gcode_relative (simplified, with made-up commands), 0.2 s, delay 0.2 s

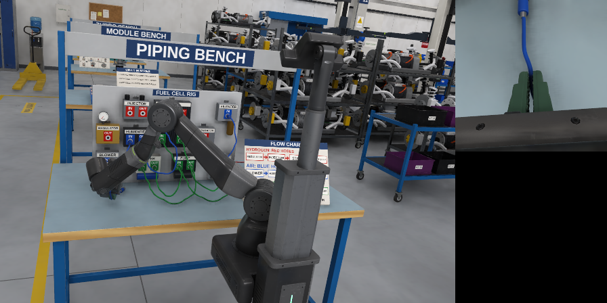R 528 455 35, 58 -29 -76, -44 -90 1, 4. Base. Camera -1046 585 753, 89 -35 -30, -34 -94 11

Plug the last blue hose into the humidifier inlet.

G91 G1 X-13.8 Y4.0 Z-0.8 A-0.4 B-0.5 C8.6 S0.3
M100 (base) -1.2 0.4 0.4
